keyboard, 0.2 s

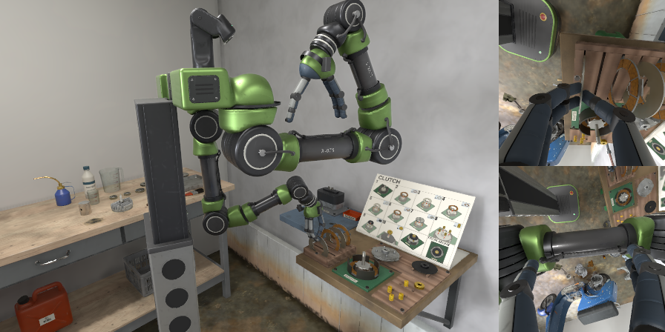R 164 89 777, 0 100 0, 94 0 35, 126, tips 0 -75 146, 12 74 147, -12 74 147. L 256 632 1145, 12 98 -16, 81 -1 58, 0, tips 0 6 144, 12 -7 146, -12 -7 146. Base. Camera 1576, -1 27 96, 100 4 0

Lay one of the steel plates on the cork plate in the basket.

L> r17 s1
